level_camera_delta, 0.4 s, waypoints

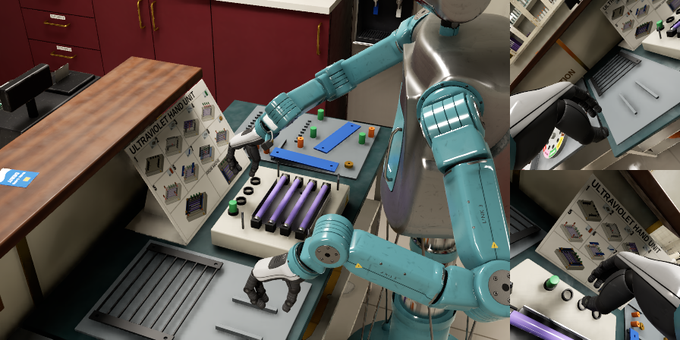R -46 915 1355, 0 100 -1, -87 0 49, 28, tips 15 26 124, 24 69 125, 6 68 125. L 20 867 835, 0 100 0, 94 0 -34, 30, tips 15 -24 124, 23 -69 125, 7 -70 125. Base. Camera 1070, -1 56 83, 100 2 0

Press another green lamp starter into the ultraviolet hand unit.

R571501632501529500501t500500500i500499500m501500500 L500500500500500500499t500499500i500500500m500500500
